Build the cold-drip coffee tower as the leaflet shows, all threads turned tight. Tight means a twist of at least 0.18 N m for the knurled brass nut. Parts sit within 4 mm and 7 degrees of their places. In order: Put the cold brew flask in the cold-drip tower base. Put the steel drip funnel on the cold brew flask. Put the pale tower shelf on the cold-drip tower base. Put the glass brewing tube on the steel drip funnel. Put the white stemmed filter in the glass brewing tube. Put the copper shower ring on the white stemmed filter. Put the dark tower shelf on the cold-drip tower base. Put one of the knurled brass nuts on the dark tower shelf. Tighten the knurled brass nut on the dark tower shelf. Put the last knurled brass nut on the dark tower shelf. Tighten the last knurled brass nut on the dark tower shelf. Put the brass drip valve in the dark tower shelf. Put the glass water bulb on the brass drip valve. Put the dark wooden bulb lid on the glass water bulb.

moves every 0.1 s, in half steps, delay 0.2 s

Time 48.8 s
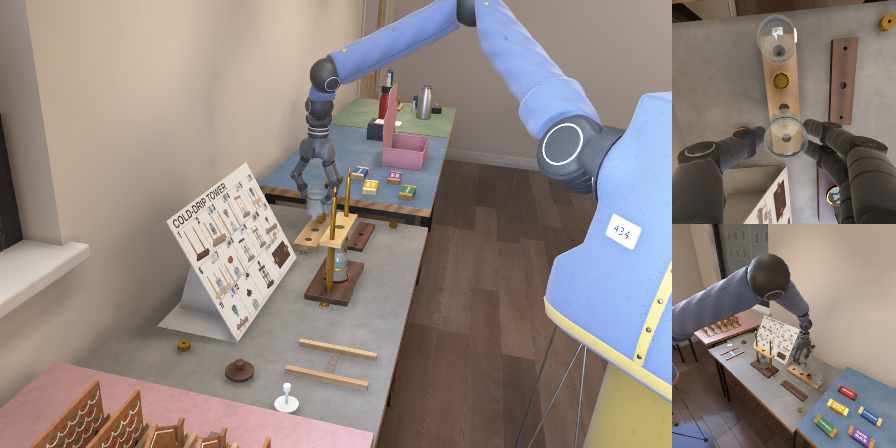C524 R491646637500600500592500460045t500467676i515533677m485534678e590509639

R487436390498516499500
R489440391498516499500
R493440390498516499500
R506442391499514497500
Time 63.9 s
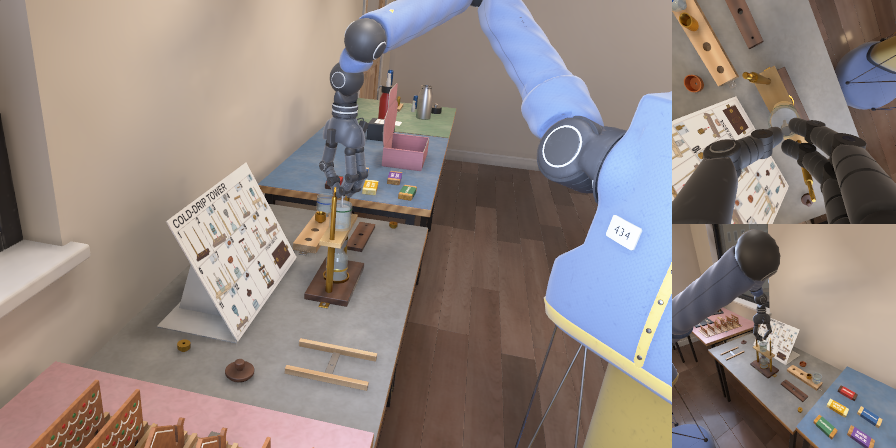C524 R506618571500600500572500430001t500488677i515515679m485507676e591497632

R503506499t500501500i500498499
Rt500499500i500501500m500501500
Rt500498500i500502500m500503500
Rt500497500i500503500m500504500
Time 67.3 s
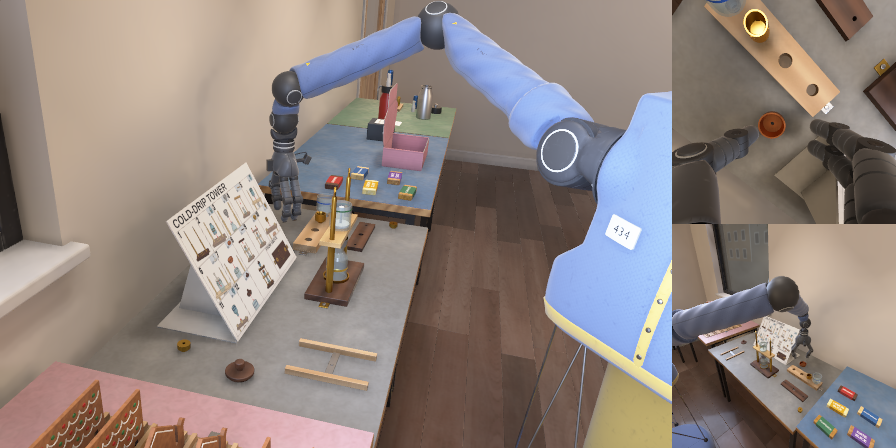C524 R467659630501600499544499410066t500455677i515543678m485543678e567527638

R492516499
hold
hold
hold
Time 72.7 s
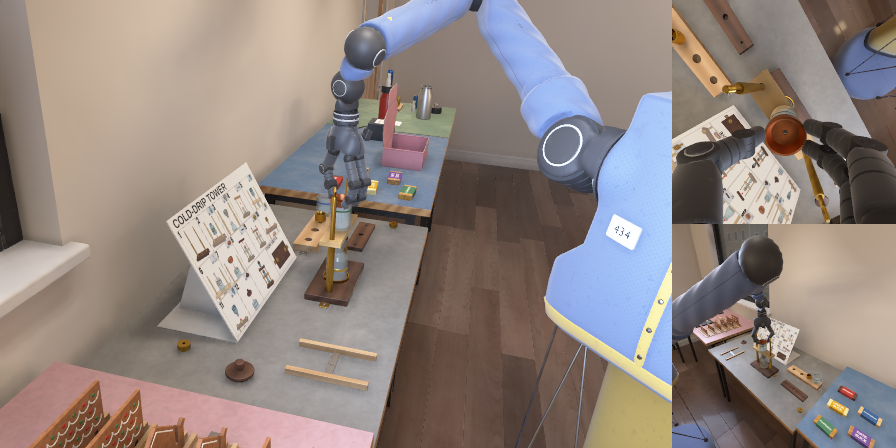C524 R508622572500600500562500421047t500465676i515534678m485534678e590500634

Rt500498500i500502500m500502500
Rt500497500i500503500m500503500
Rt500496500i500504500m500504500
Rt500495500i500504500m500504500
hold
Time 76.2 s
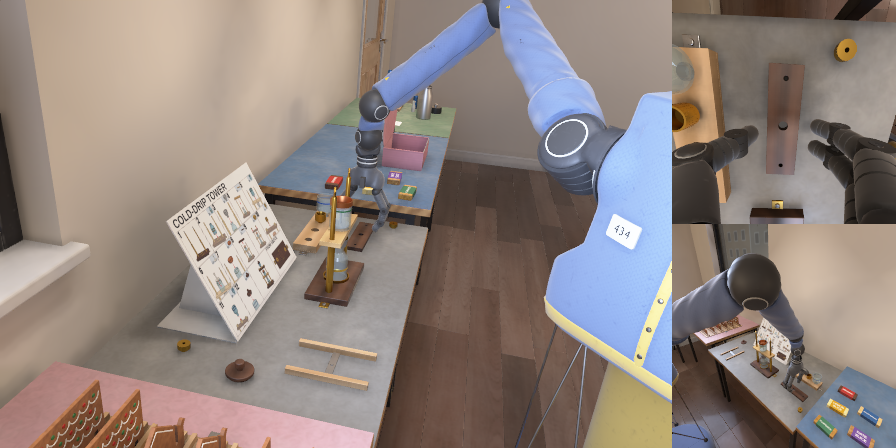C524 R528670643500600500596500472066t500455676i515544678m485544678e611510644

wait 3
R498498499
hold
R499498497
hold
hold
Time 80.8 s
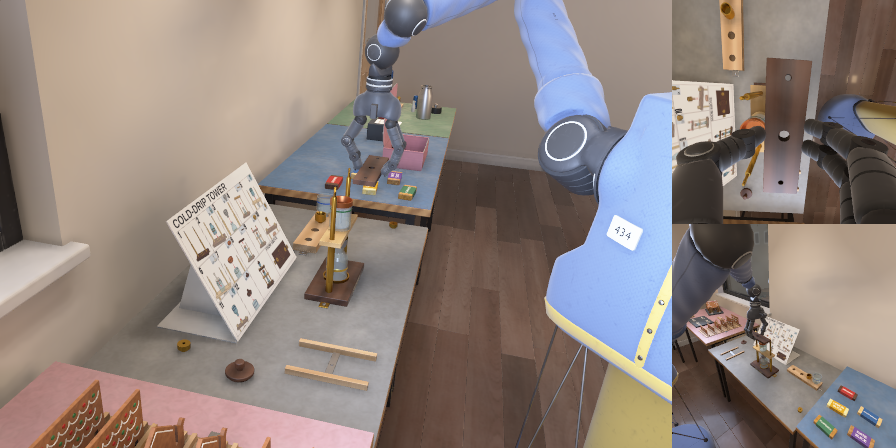C524 R524602574500600502597500475047t500465676i515535678m485535678e614488630

R498498493
hold
hold
hold
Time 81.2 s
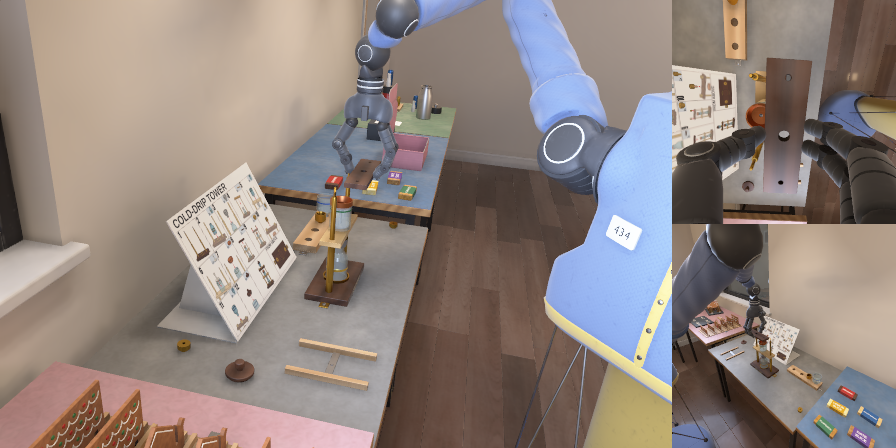C524 R520602569500600500597500476047t500465676i515535678m485535678e607489630

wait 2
R504496500
hold
R504496500
hold
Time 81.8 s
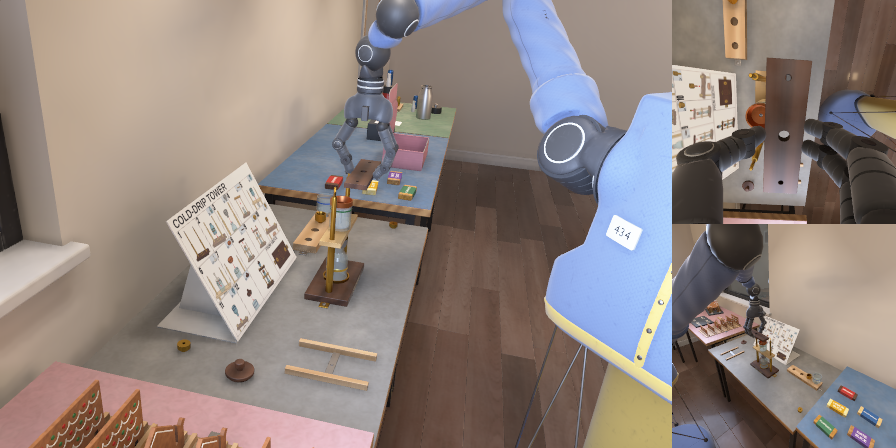C524 R520602569500600500597500476047t500465676i515535678m485535678e608489630

hold
R489496502
R472496506
R453498510
R446500513
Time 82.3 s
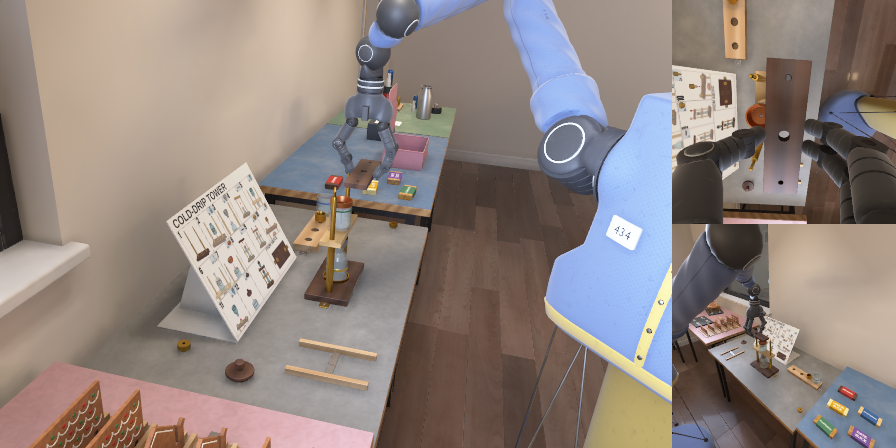C524 R518602569500600500597500476047t500465676i515535678m485535678e606489630

R458506509
R479510505
R496512500
R503512499
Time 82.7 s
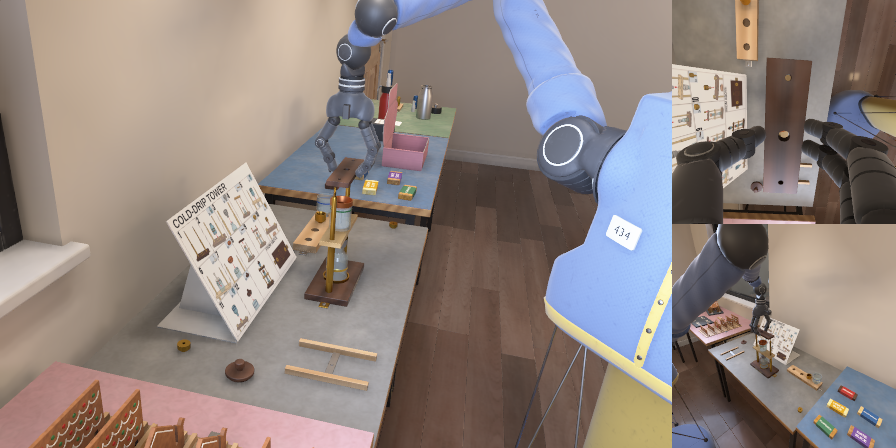C524 R509603572501600499597499476047t500465676i515535678m485535678e599490629

R503512499
R503510499
R503506499
hold
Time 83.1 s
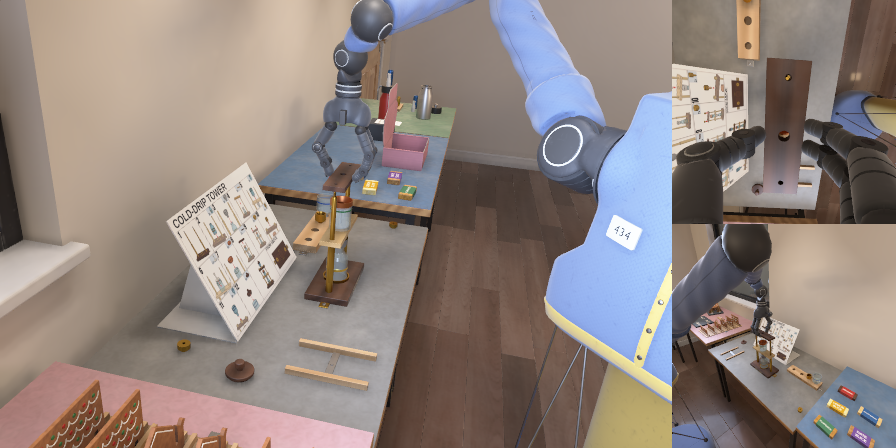C524 R508607572500600500597500476047t500465676i515535678m485535678e597492630

hold
hold
hold
R501498498
R501502498
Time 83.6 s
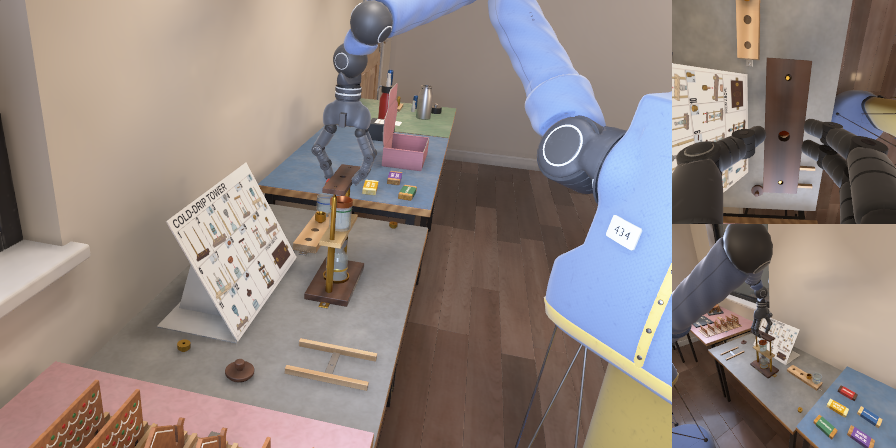C524 R508608572500600500597500476047t500465676i515535678m485535678e597492630

R503508497
R503512497
R503512499t500507499i500494499m500494499
R503506499t500502500i500498500m500498500
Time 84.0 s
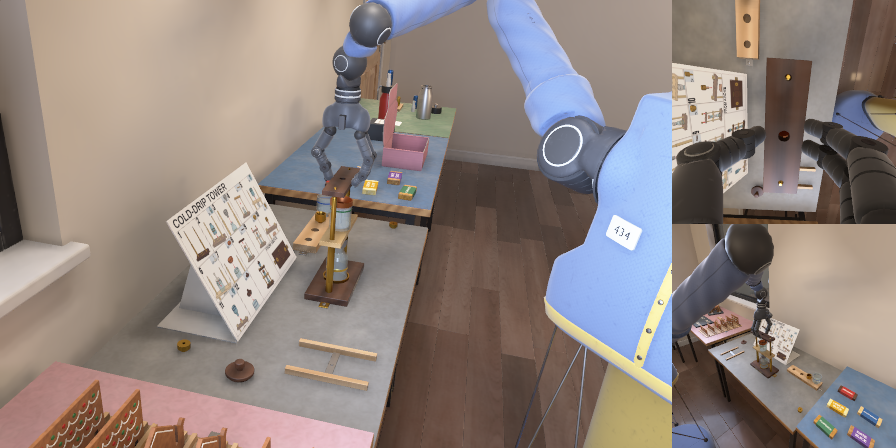C524 R508609572500600500597500476047t500465676i515535678m485535678e596492630

R503500499t500499500i500501500m500501500
Rt500498500i500502500m500502500
Rt500497500i500504500m500504500
Rt500496500i500505500m500504500
Rt500495500m500504500
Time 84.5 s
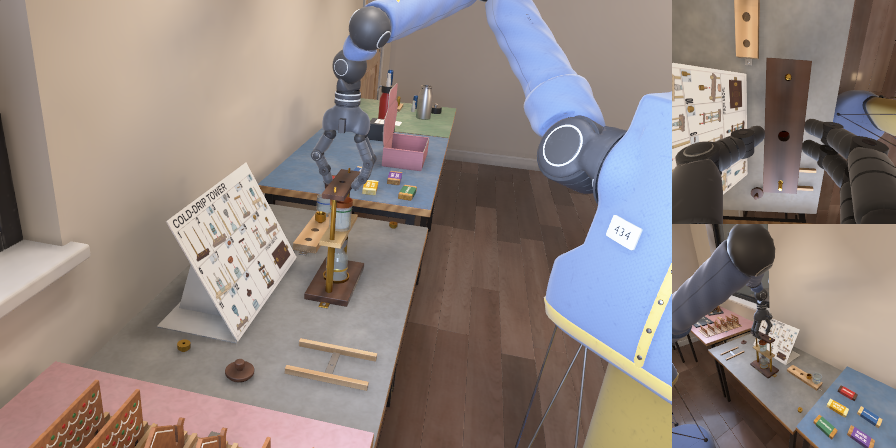C524 R508611572500600500597500476050t500463677i515536678m485536678e595493631

Rm500503500
hold
hold
hold
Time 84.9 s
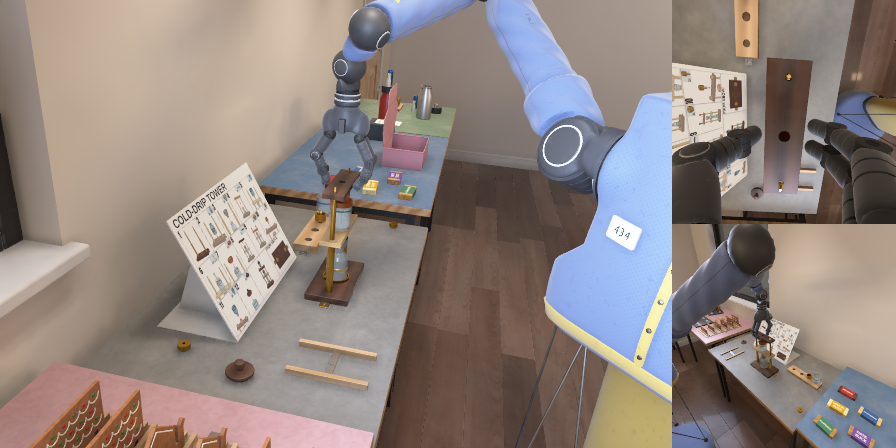C524 R508611572500600500597500476060t500458677i515540678m485540678e595494631

hold
R503484499
R503468499
R503456497500502500500
R498452493502506501500t500504500i500496500m500496500
R487454478500516500500t500512500i500488500m500488500e488478480
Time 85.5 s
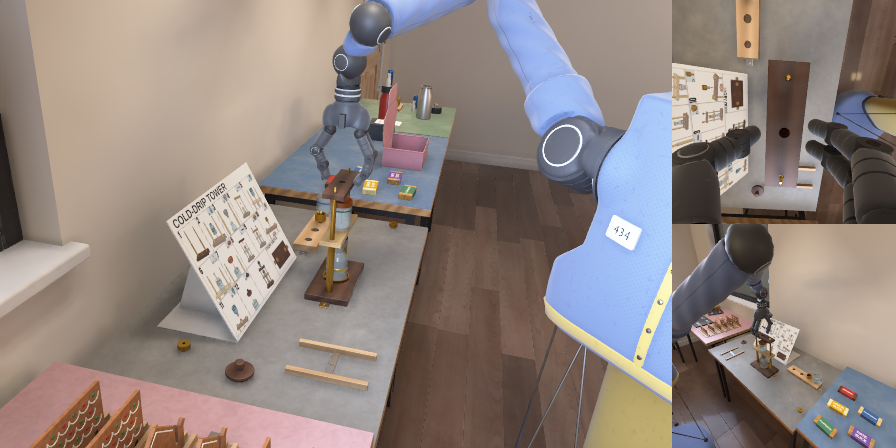C524 R507607572500600500597500476060t500458677i515541678m485541678e597492630

R473458459500530500500t500512500m500488500
R455470438500546500500t500502500i500498500m500498500
R443486420500558500500t500505499i500496499m500496499
R440506417500564500500t500502500i500499500m500499500
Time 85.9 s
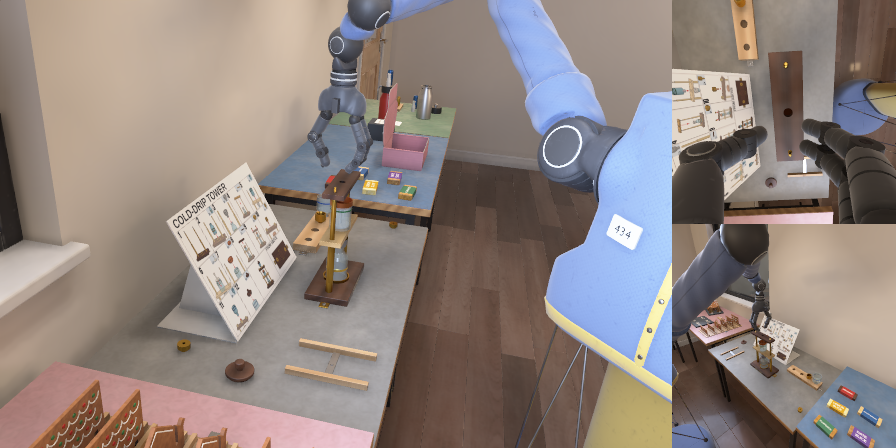C524 R502598564500600500590500456040t500468677i515531678m485531678e591487624

R443520420500564500500t500507499i500495499m500494499
R447532426499562502500t500508498i500493499m500493499
R448542429499560502500t500501500i500499500m500499500e414512461
R449550431499560502500t500498501i500500501e418506451
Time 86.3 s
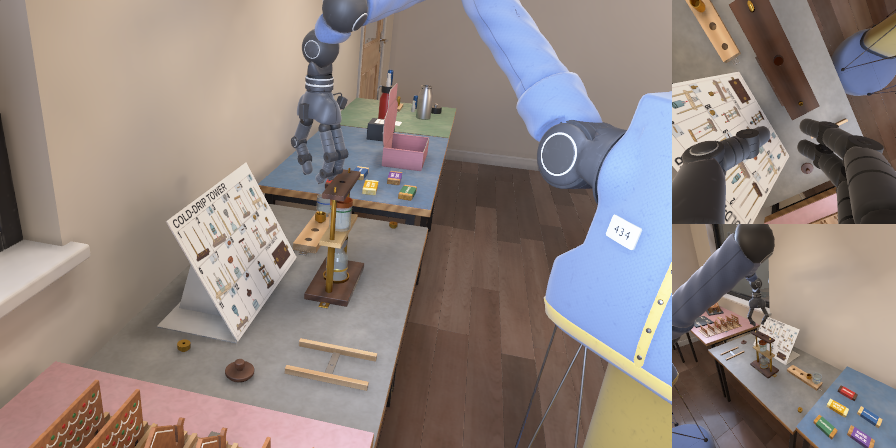C524 R490600549501600501565500424035t500471676i515529678m485528678e575487618

R447552430499560502500e417514453
R447554430499560504500e416526457
R449554433497560503500e418530456
R449554433497562501500e417532453
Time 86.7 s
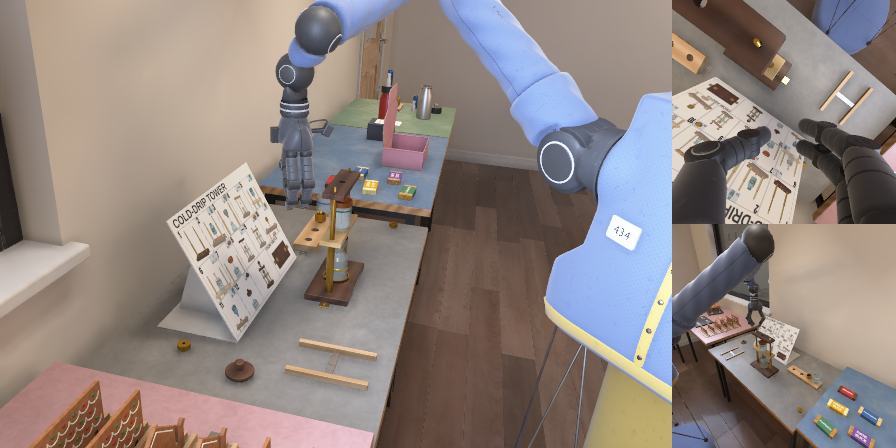C524 R478611535501600501526501403034t500471677i515528678m485528678e556487606

R447556430499562502500
R446556430499562504500
R444558427499564504500
R444558429499566502500
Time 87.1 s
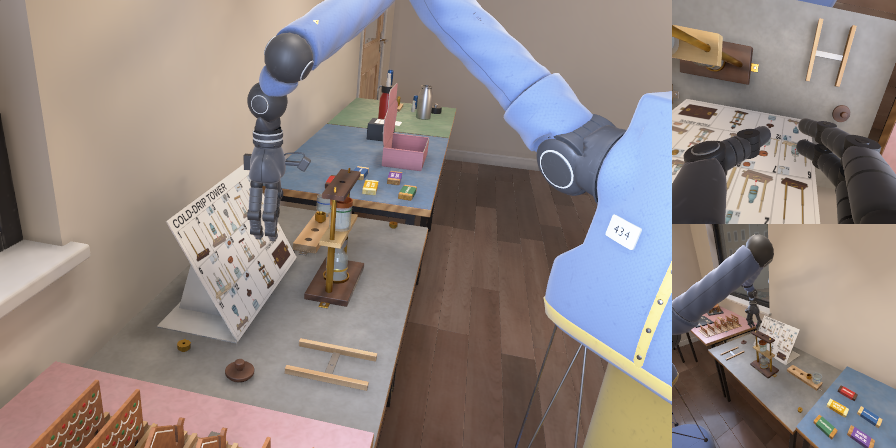C524 R467624520501600501481501402034t500471677i515528678m485528678e539492594

R441562426499568502500
R438564427499570504500
R436568432499574504500
R433572446499576504500
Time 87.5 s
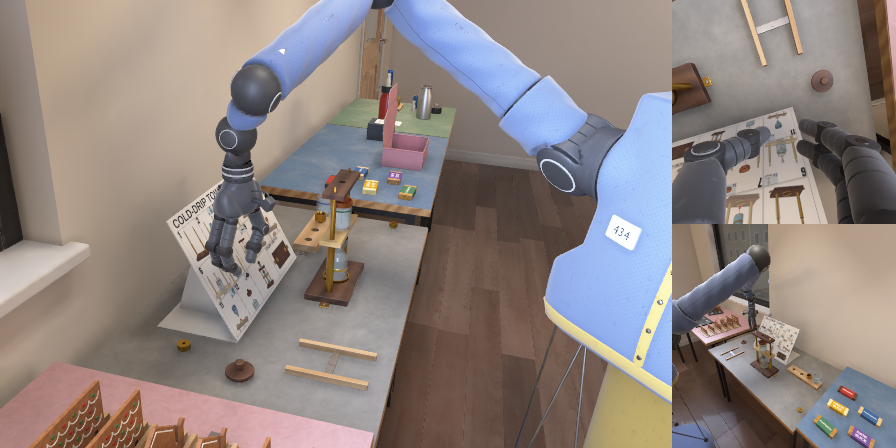C524 R454637504501600501437502422034t500471677i515528678m485528678e522499579

R431576463499578502500
R433578480499578502500
R438574493499570504500
R450564502500556504500
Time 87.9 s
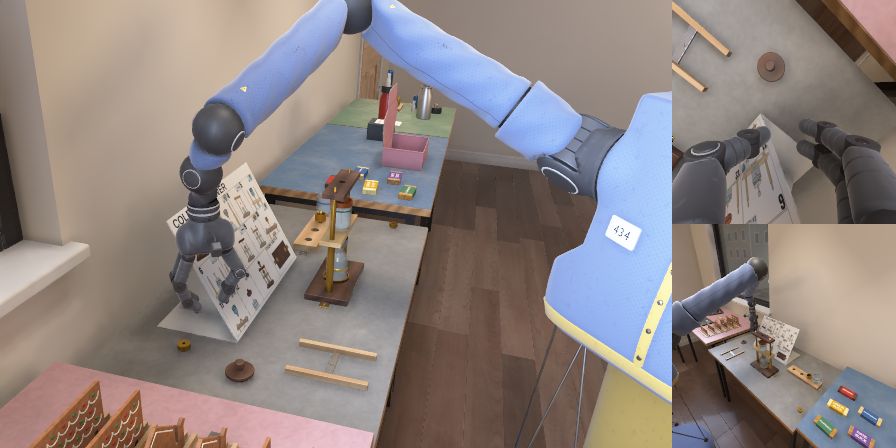C524 R439653494502600501405502467034t500471677i515528678m485528678e508512565

R462550505500542504500
R476536501499528504500
R489520502499516502500
R497508503
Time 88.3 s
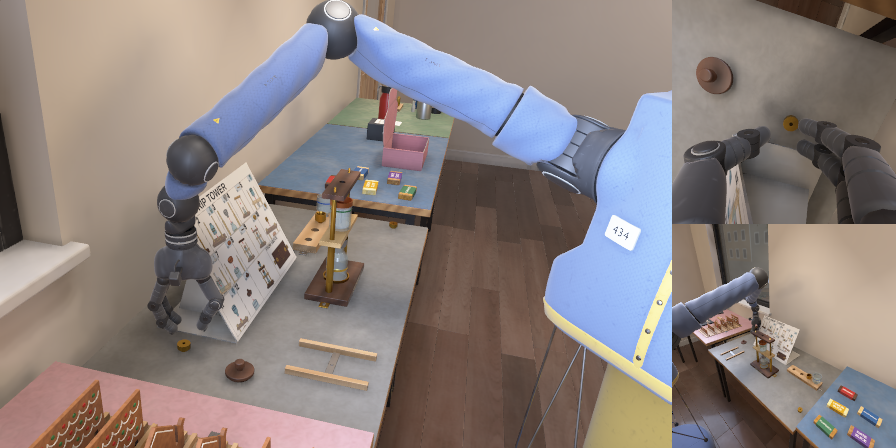C524 R429667494501600500400501507034t500471677i515528678m485528678e500526560

hold
hold
hold
hold
R501506498
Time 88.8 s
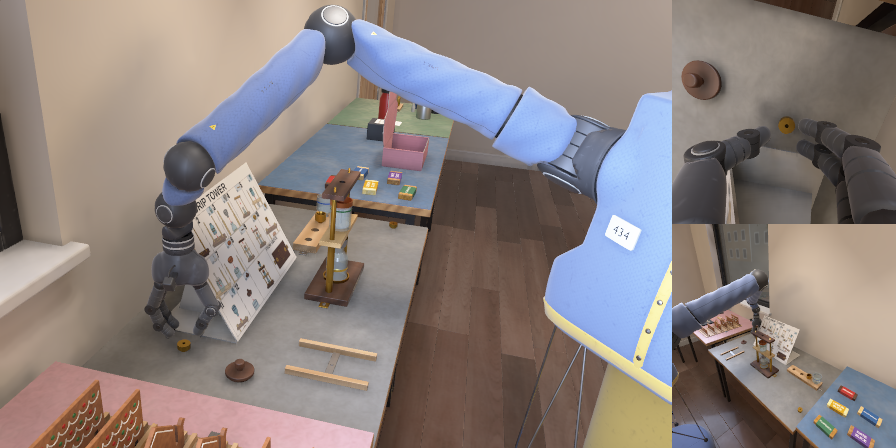C524 R428669494501600500400501510034t500471677i515528678m485528678e499527559

R499518497
R499530497
R501534498t500504500i500495500m500497501
R503528499t500511500i500489500m500489501
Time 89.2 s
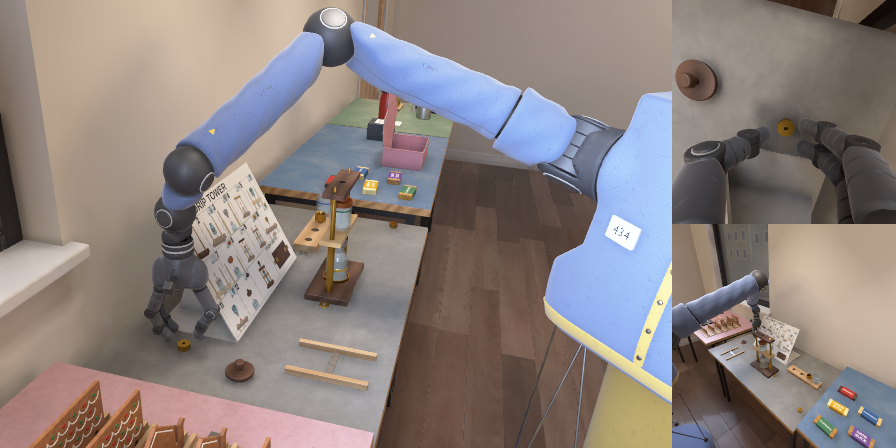C524 R427673494501600500400501510034t500471677i515528678m485528678e498529558

R504518500i500489500
R503506499t500504499i500497499m500497499
Rt500507497i500495498m500496497
Rt500511495i500492496m500493496
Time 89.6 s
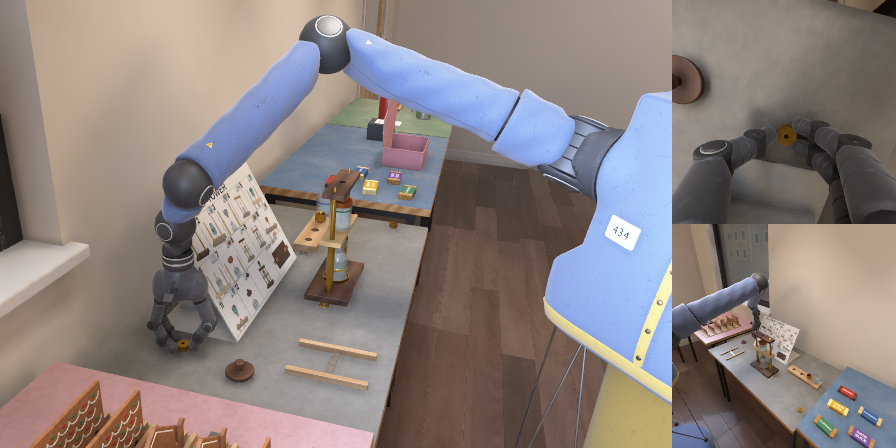C524 R427677494501600500400501510018t500479677i515519678m485520679e497532557

Rm500491497
Rt500511496i500491497m500491497
hold
hold
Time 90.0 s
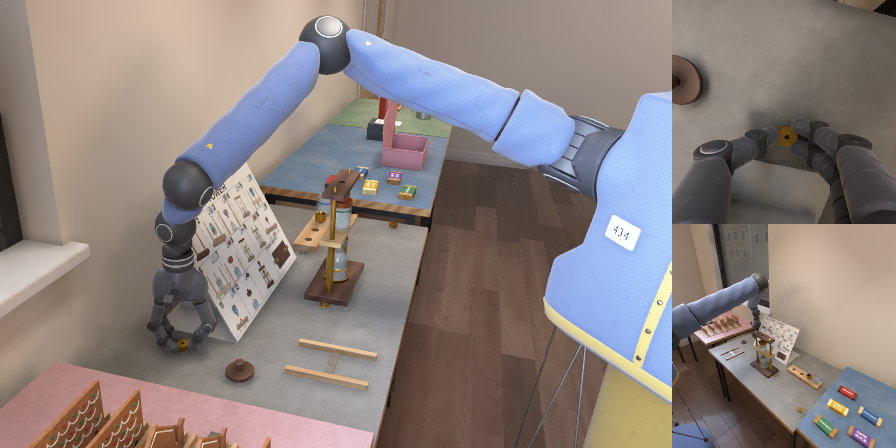C524 R427678494501600500400501510015t500481675i515518677m485520677e497532557

hold
R503482499i500491497
R504464500500498500500
R514442497500486500500
R526428495500470500500
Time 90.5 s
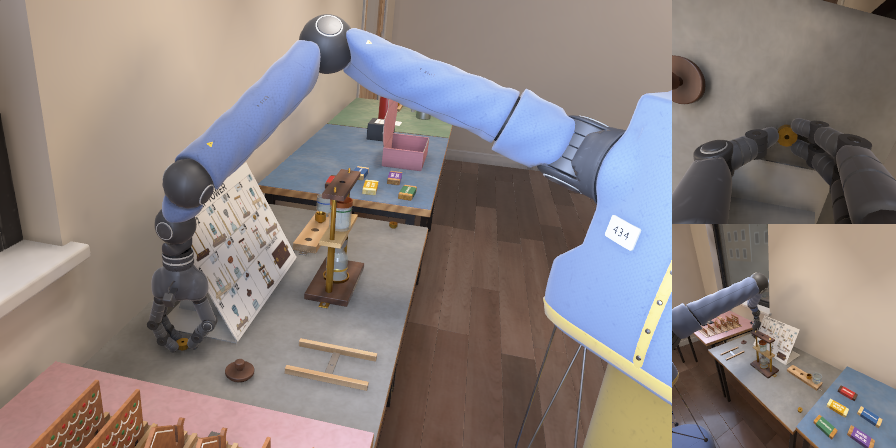C524 R427676494500600500400500509015t500482675i515518677m485520677e497532558

R540422492500448500500
R553424490500430500500
R557432496500422500500
R554440504500418500500
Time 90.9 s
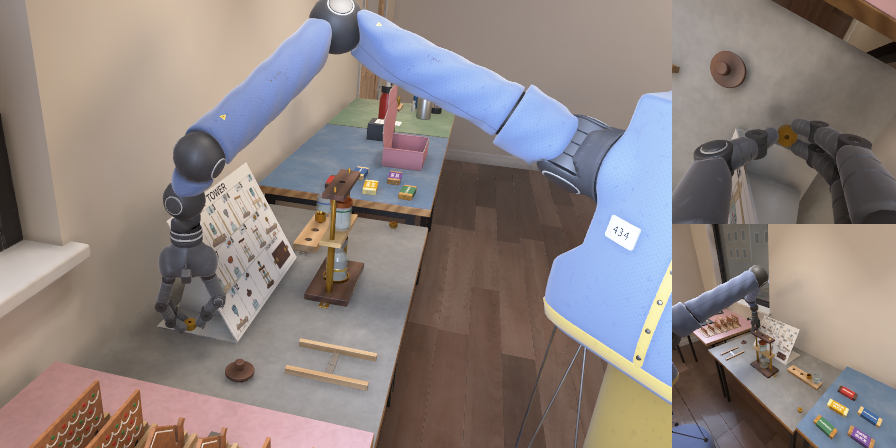C524 R433662493500600500402500481015t500482675i515518677m485520677e501522560

R549448517501416498500
R546452526501416498500
R543454532501416498500
R543456534501418498500e530486546
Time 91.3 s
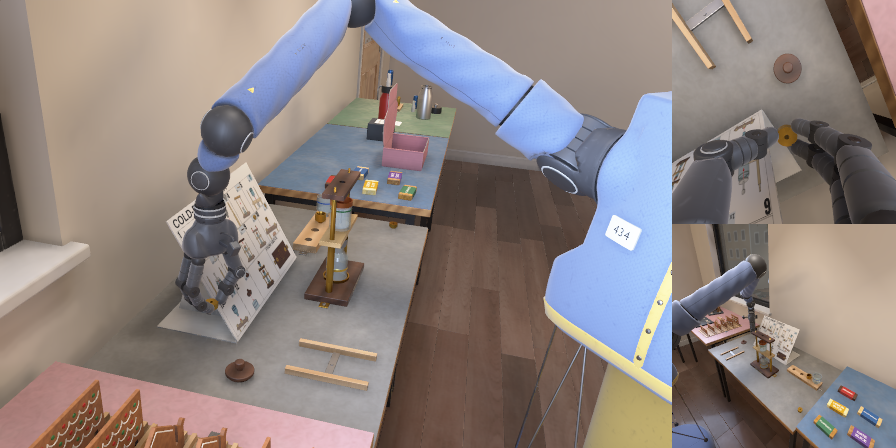C524 R445649496500600500436500423015t500482675i515518677m485520677e511505565

R542458535500418500500e529494552
R541460537500418500500e534480541
R540456535501416498500e537464527
R541456533501416498500
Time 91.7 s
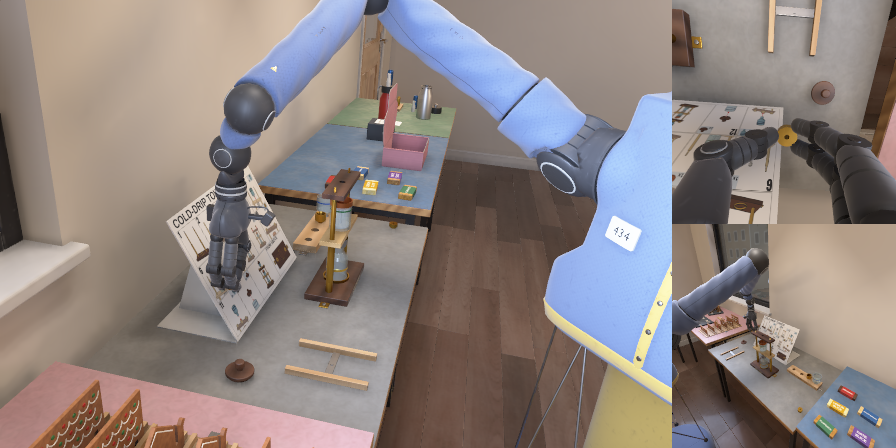C524 R453642502499600500484499401015t500482675i515518677m485520677e518502573

R540458535501416498500
R541458537500416500500
R541458537502416501500
R543456538502416501500
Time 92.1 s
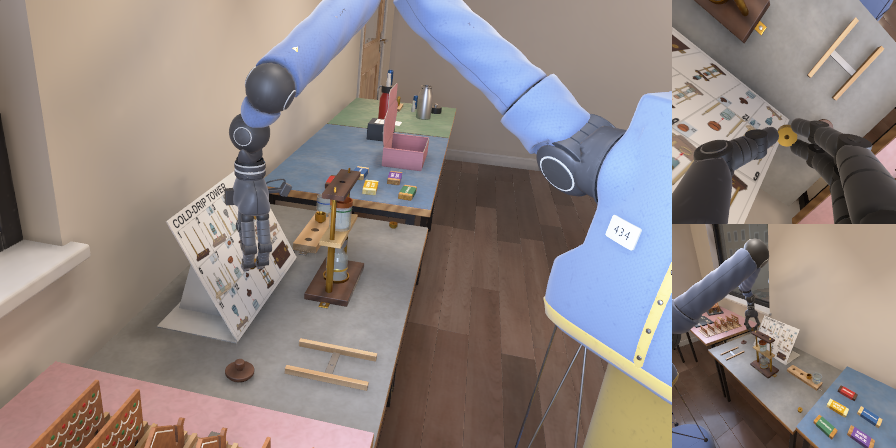C524 R461633510500600499543500410015t500482675i515518677m485520677e527494580

R542456535501416498500e541488539
R540458535501418498500e538502551
R541460537501416498500
R541458537502418501500
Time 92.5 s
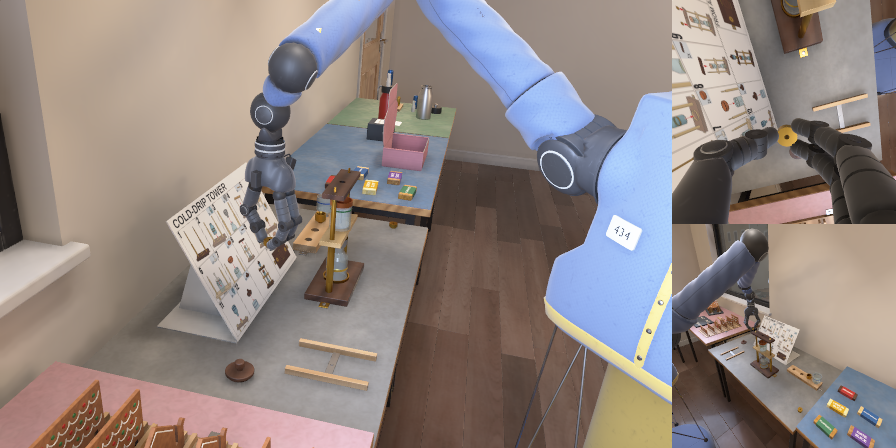C524 R470625518500600500588500452015t500482675i515518677m485520677e538487587

R540456535502416501500
R543456534501416498500
R542458535501416498500
R541460537500416500500e547502546
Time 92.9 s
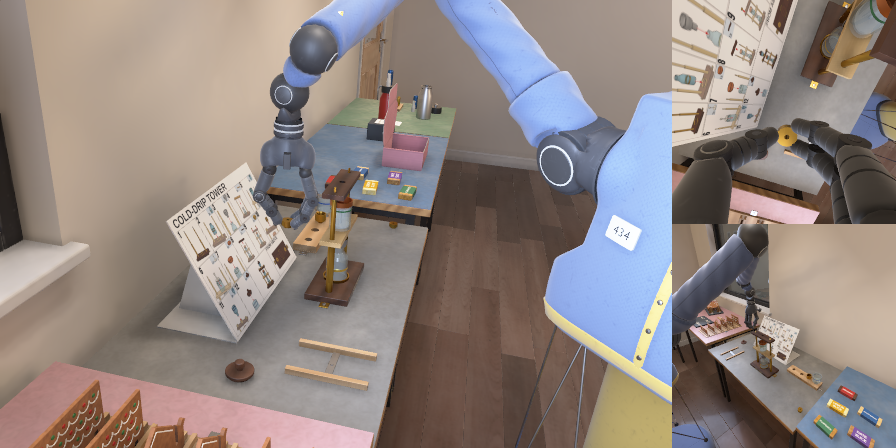C524 R478617526499600500599501511015t500482675i515518677m485520677e550483595

R541458537500416500500e544510551
R541460537501416498500e549498534
R542458535503418499500e556480517
R543458534502418501500e561476513
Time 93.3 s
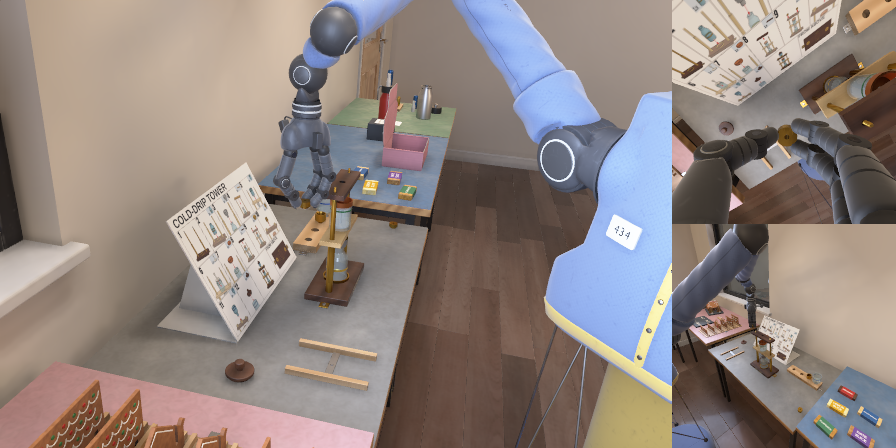C524 R488608535500600499569501572015t500482675i515518677m485520677e565480605

R544462536500416500500e556492526
R544468543501416498500e549518547
R543476544501416498500e547518544
R543486544501418498500
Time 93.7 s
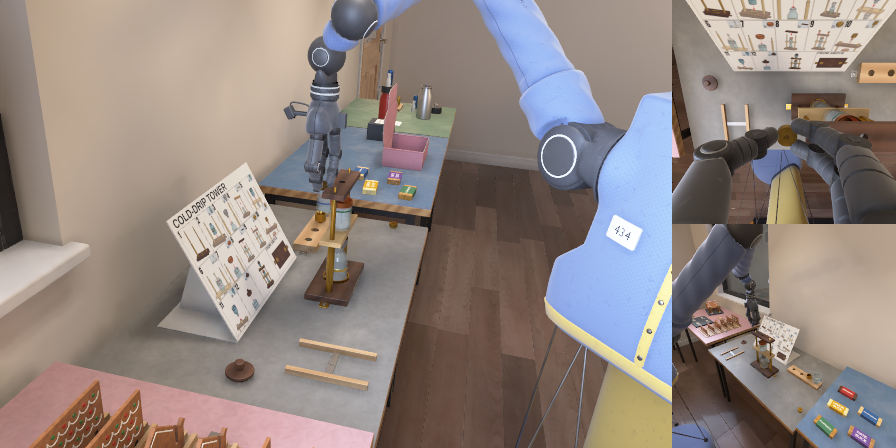C524 R496600543499600500516501599015t500482675i515518677m485520677e578478611

R542492542501428498500
R538498536500438500500
R527502525502456501500
R515504517502472501500
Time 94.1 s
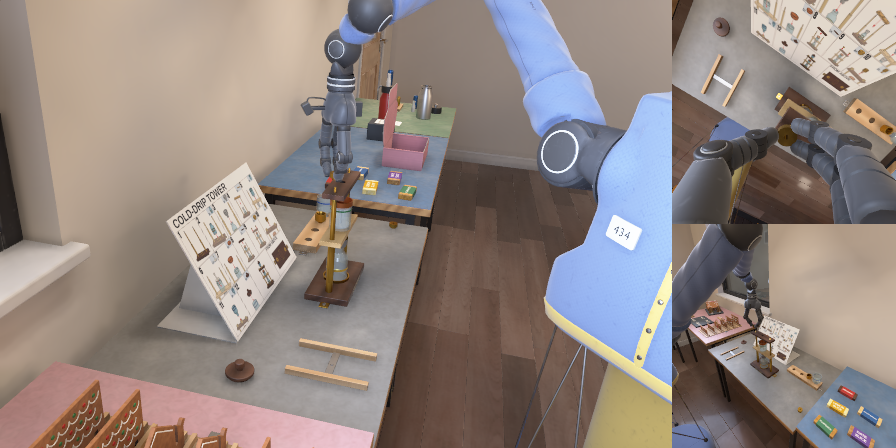C524 R505599552500600499463501593015t500482675i515518677m485520677e590479616

R508502507501486498500
hold
hold
hold
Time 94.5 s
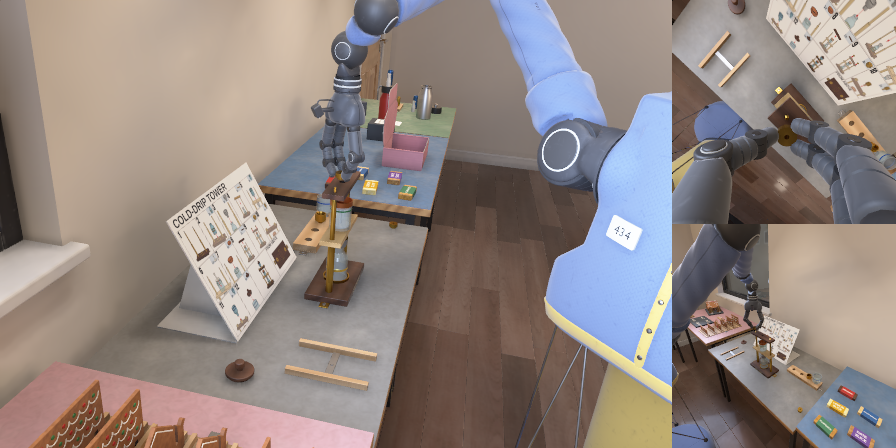C524 R506600554500600499451501587015t500482675i515518677m485520677e592479617

hold
R500500496502492501500
R496502494500480500500
R492504493500468500500
R490508494499464502500
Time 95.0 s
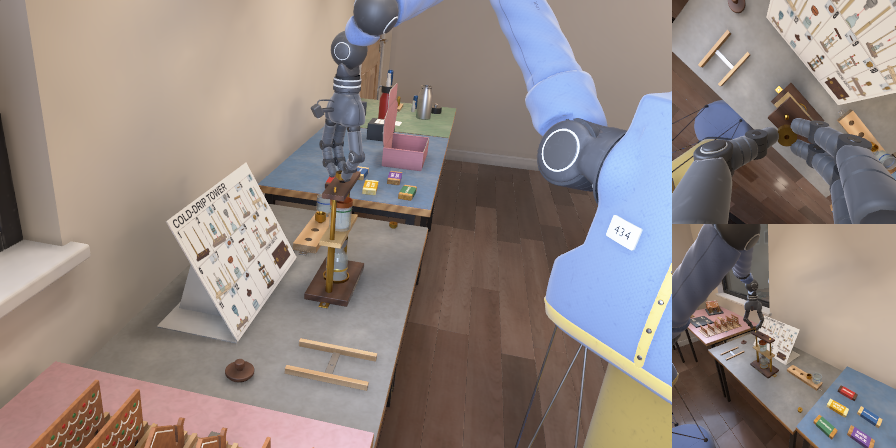C524 R506600554500600500450500586015t500482675i515518677m485520677e591478616

R492512493499472502500
R498516495500486500500
R501516498
R503514499
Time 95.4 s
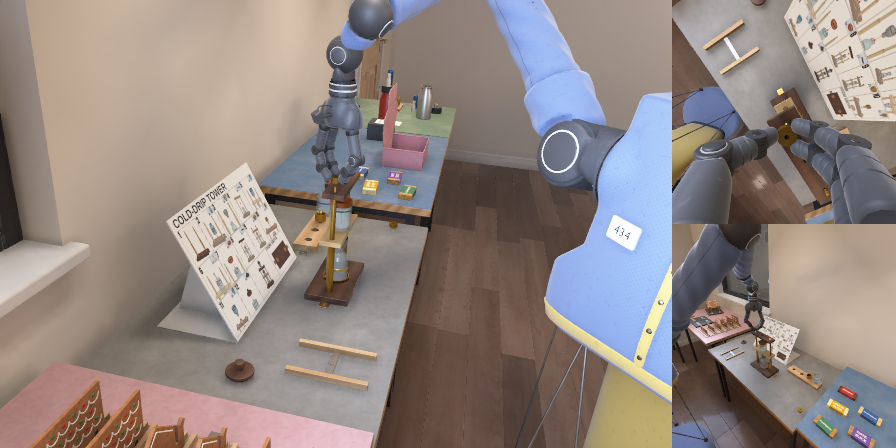C524 R504603553500600500431500572015t500482675i515518677m485520677e587479615

R504512500499500502500
R504510500
R503504499500510500500t500506498i500493498m500495499
R503500499500524500500t500508497i500492497m500494499
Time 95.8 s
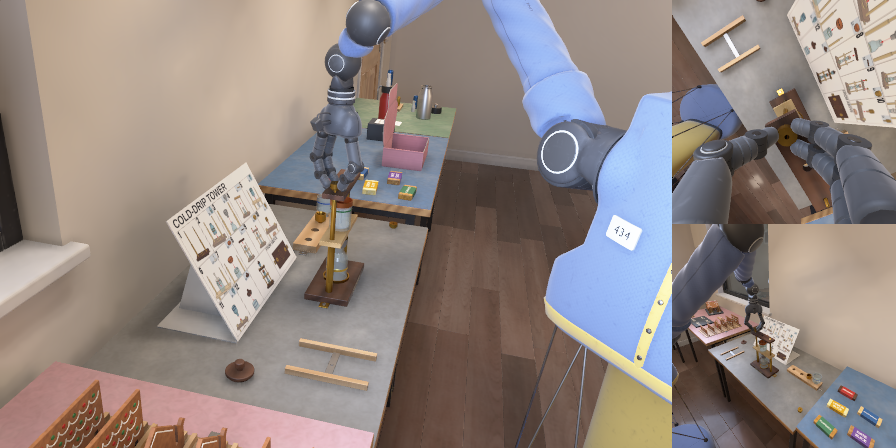C524 R504607553500600500430500572015t500482675i515518677m485520677e586480616

R503500499500548500500t500509496i500491497m500493498
R501500498500572500500t500511496i500490497m500492498
R501500498500590500500
R501500498500598500500e488516510
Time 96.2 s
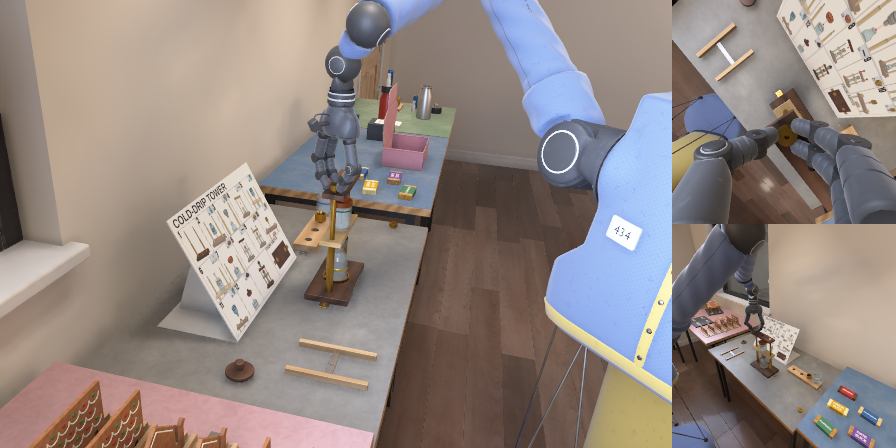C524 R503607553500600500444500583015t500481675i515518677m485520677e585481617

R501500498500600500500
R500500500500600500500
R500502500500600500500
R500500500501602498500
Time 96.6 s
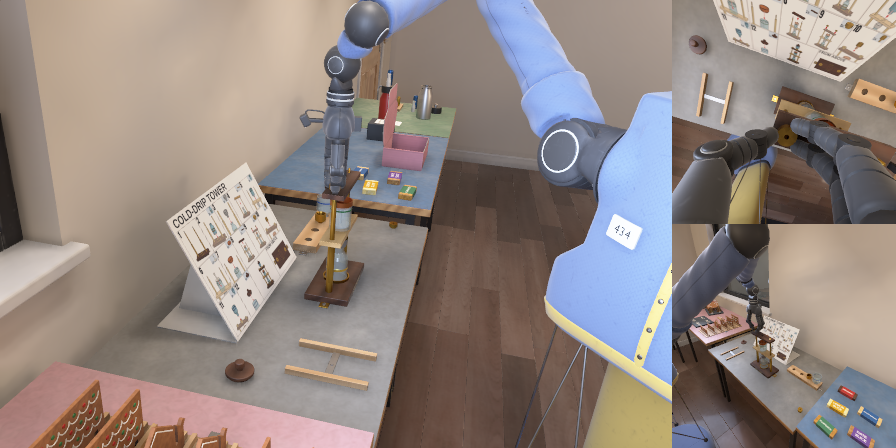C524 R503607553500600500517501599015t500482675i515518677m485520678e583485620

R500500500501600498500
R500500500500600500500
R501500503502600501500
R501500503502600501500
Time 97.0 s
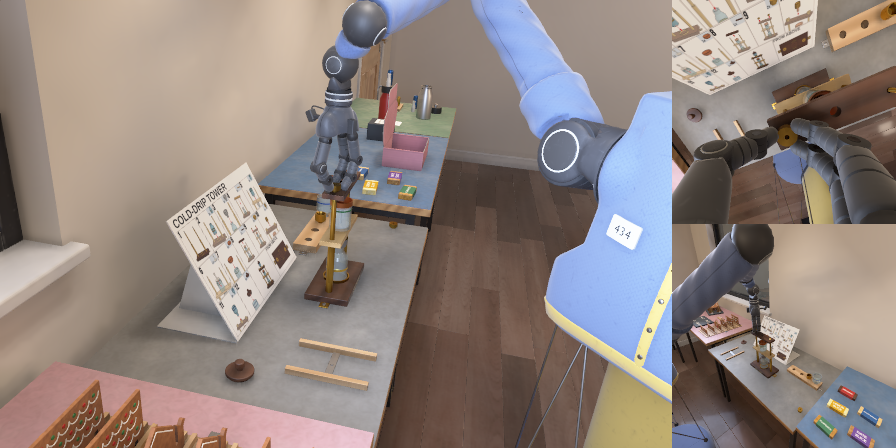C524 R502607553500600500578500562015t500482675i515518677m485520678e582489623

R501502503500600500500
R501500503500602500500
R503500503500602500500e496518509
R504502501502600501500
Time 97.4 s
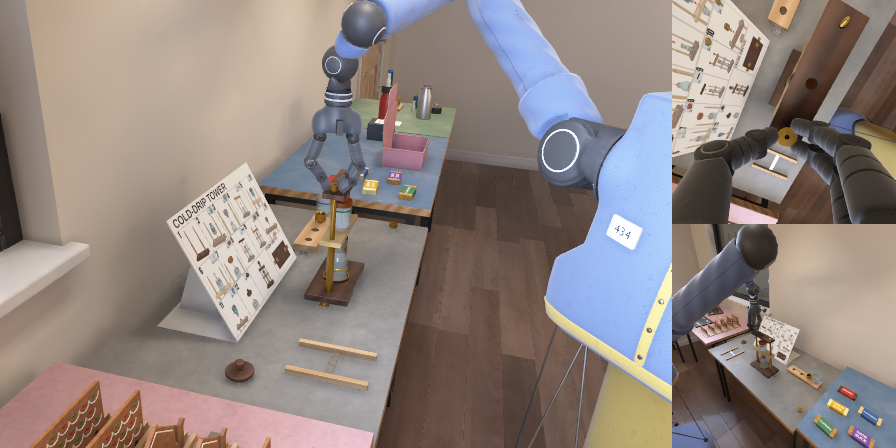C524 R502607554500600500600500504015t500482675i515518677m485520678e581492625

R504500501502600501500
R504500501500602500500
R504500501500602500500
R504500501502602501500
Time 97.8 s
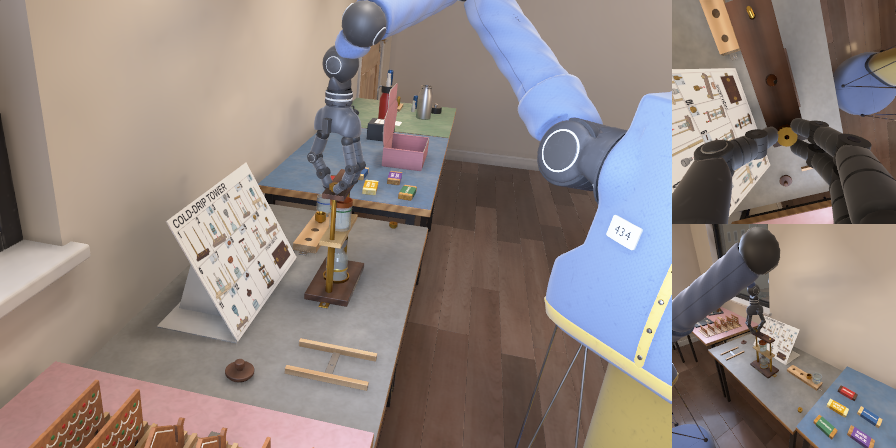C524 R502607554500600500578500437015t500482675i515518677m485520678e580495626

R504502500502600501500
R504502500500600500500
R504500500500600500500
R504500500502600501500
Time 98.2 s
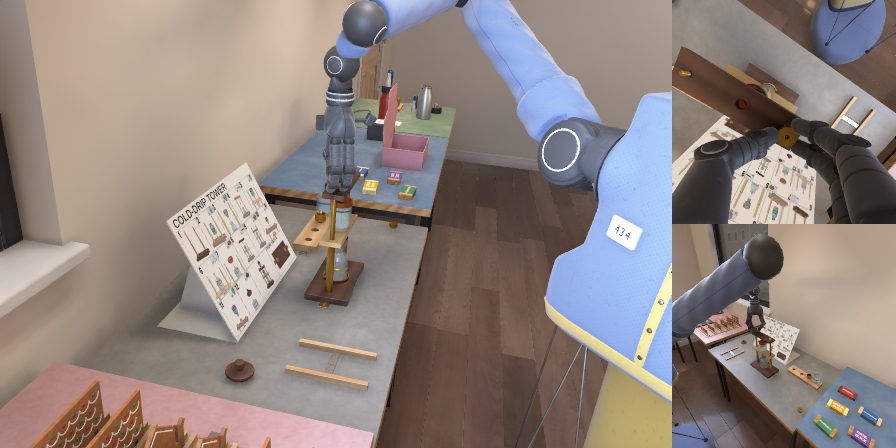C524 R503607554500600500507500400015t500482675i515518677m485520678e580500630

R504502500502600501500e495514507
R505500498500600500500
R505500498500602500500
R505502498500602500500t500510496
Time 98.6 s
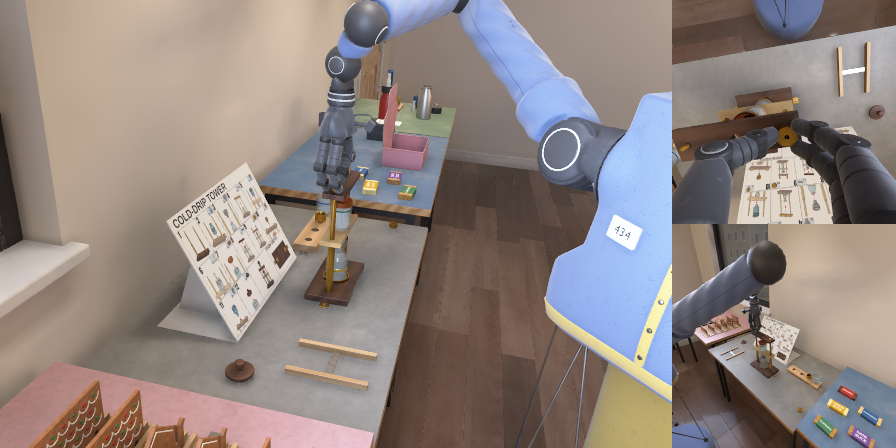C524 R504607554500600500440500420015t500482675i515518677m485520678e579502631

R503502497501598498500t500505498i500496498m500496499e504480489
R503502497501592498500t500499500i500500501m500501500e521430461
R503500497503574499500t500499500i500502500m500502500e519438467
R504500500500548500500t500497500i500503500m500503500
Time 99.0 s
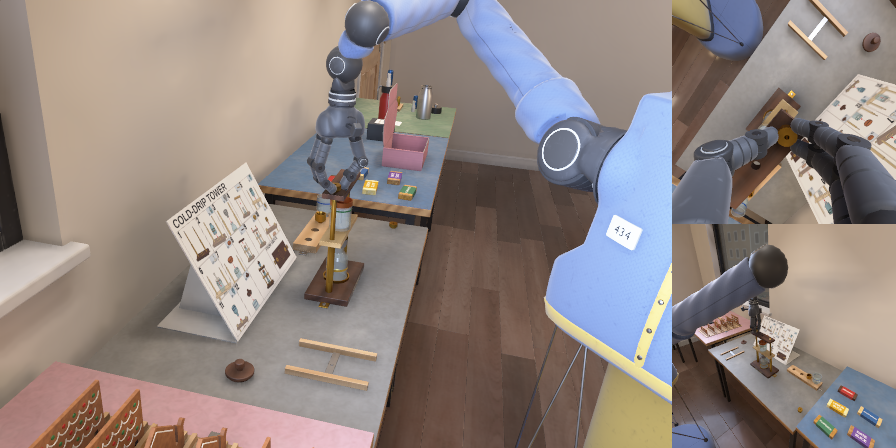C524 R504607554500600500402500479015t500481676i515518677m485519678e580496628

R502502501499524502500t500497500i500504500m500503500
R502500501499510502500
R504496500500502500500
Rt500499500
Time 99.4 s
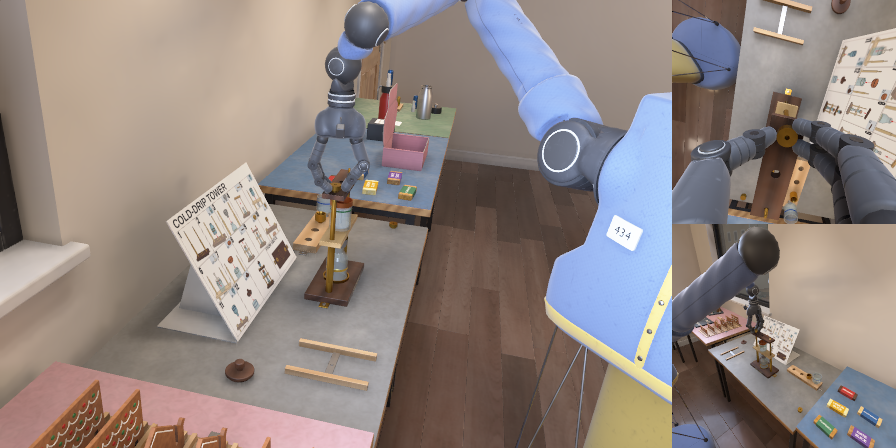C524 R504608553500600500400500509021t500478676i515521677m485523678e581494627

hold
hold
R503492499500494500500
R501488496500486500500
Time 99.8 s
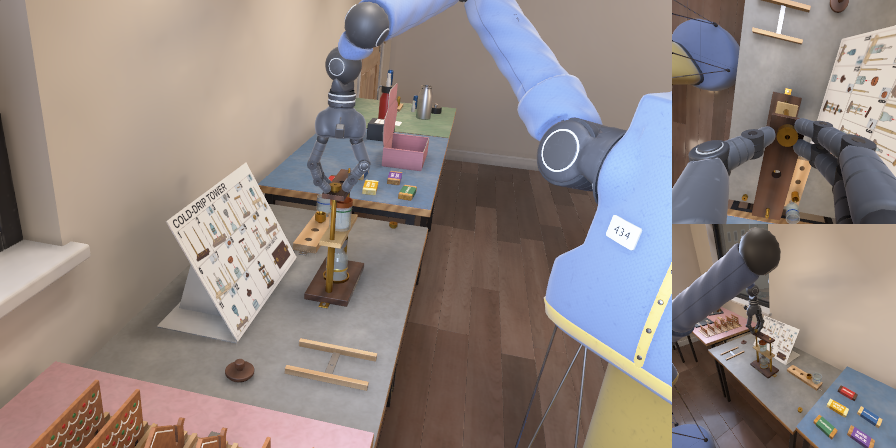C524 R504608554500600500400500510024t500477676i515523678m485524678e581494627

R501488496500466500500
R503492497500442500500t500499500e507488494
R502496501500420500500t500498500i500501500e507486494
R502496501500408500500
